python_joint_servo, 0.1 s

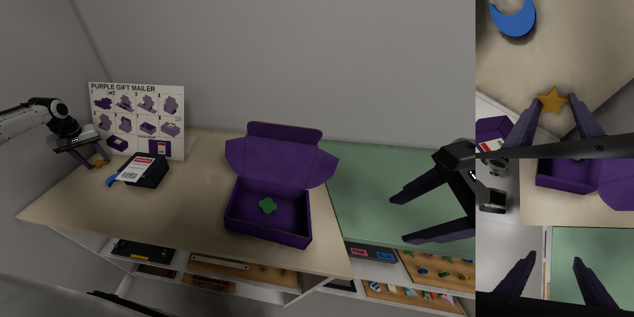R joints 100 66 -81 125 95 -98 -30, 395 -270 1022, 17 0 -98, 98 0 17, 70. L joints 83 71 -90 47 86 -73 -147, 465 710 876, 12 17 -98, -82 57 0, 53. Torso joints 354. Base. Head 15 42. Camera 151 22 1330, 72 19 -67, 26 -97 0
right.servo_j([1.746, 1.151, -1.409, 2.183, 1.664, -1.703, -0.529])
right.gripper.move(0.070)
left.servo_j([1.443, 1.240, -1.569, 0.829, 1.509, -1.276, -2.572])
left.gripper.move(0.053)
torso.move(0.354)
base.move(0.000, 0.000, 0.000)
head.move(0.261, 0.732)

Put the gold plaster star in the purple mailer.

right.servo_j([1.746, 1.152, -1.409, 2.184, 1.664, -1.702, -0.530])
left.servo_j([1.489, 1.259, -1.554, 0.865, 1.477, -1.330, -2.559])
left.gripper.move(0.049)
head.move(0.260, 0.732)
